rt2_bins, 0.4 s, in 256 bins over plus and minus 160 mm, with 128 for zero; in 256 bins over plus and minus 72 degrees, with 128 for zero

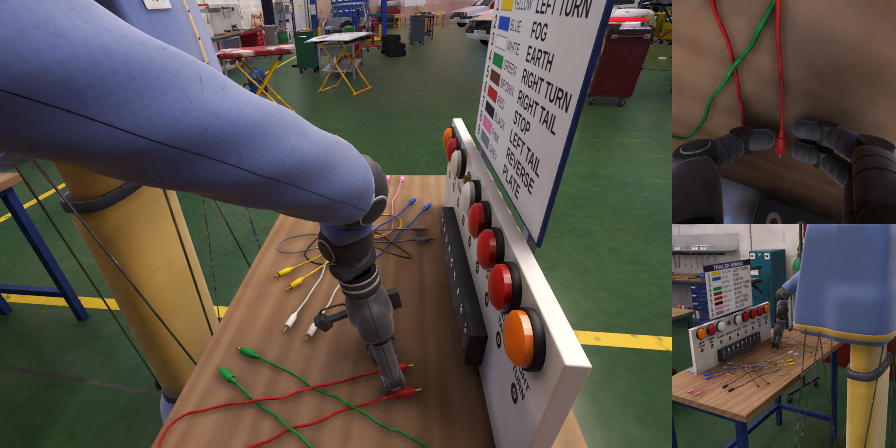R 621 -410 7, 24 -4 -97, -29 95 -12, 20, tips 0 -23 159, 15 19 158, -15 21 160. Base. Camera 624 -799 538, -16 83 -53, 99 16 -6

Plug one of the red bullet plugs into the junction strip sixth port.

0 128 127 129 128 128 128 237 128 132 128 128 122 127 128 125 128 128 128 128
